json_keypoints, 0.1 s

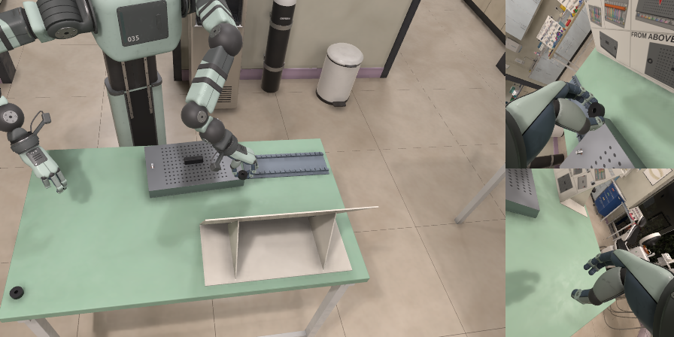R 414 -368 141, 0 1 -100, 94 34 1, 41, tips 13 13 105, 20 66 106, 5 66 105, -8 34 55. L 559 126 94, 0 0 -100, -34 -94 0, 22, tips 13 -21 104, 21 -56 105, 5 -57 105, -8 -36 47. Base. Camera 1203 -308 1048, -52 38 -77, 48 87 11
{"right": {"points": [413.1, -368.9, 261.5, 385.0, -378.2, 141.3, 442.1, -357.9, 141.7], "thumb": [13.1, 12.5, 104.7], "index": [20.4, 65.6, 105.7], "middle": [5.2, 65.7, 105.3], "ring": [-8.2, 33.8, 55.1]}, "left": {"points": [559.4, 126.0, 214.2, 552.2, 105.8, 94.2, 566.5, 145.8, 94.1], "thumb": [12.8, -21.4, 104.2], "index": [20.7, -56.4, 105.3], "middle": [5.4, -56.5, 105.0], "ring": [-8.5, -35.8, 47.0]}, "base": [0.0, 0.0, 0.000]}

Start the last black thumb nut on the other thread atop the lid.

{"right": {"points": [413.0, -368.5, 261.0, 385.0, -377.9, 140.8, 442.1, -357.5, 141.3], "thumb": [13.2, 12.5, 104.7], "index": [20.4, 65.2, 105.7], "ring": [-8.2, 33.7, 55.3]}, "left": {"points": [539.6, 131.0, 213.7, 537.0, 117.4, 93.7, 542.0, 144.8, 93.7], "thumb": [14.8, -38.2, 99.6], "index": [19.1, -47.9, 103.1], "middle": [5.1, -47.5, 101.8], "ring": [-8.4, -35.5, 47.5]}, "base": [0.0, 0.2, 0.000]}
